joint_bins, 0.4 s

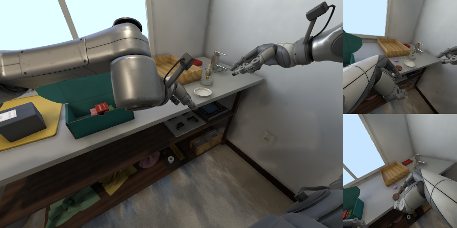R joints 7 72 46 119 -92 85 -104, 461 -397 231, 42 69 -59, 84 -54 -4, 12, tips 15 30 134, 16 70 135, 7 47 80, -11 44 72. L joints 98 27 -58 114 -125 72 -55, 447 -231 158, -5 -72 -69, -100 8 -1, 21, tips 14 -23 134, 17 -74 136, 7 -47 80, -11 -43 71. Torso joints 482. Base. Head -22 38. Camera 133 -36 393, 73 -30 -62, -38 -92 0

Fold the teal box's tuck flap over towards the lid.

158 113 70 117 129 98 104 31 128 128 128 128 128 128 128 128 128 128 128 128 123 174 147 137 163 120 102 36 128 126 128 128 130 128 127 128 128 127 128 128 127 128 128 128 128 128
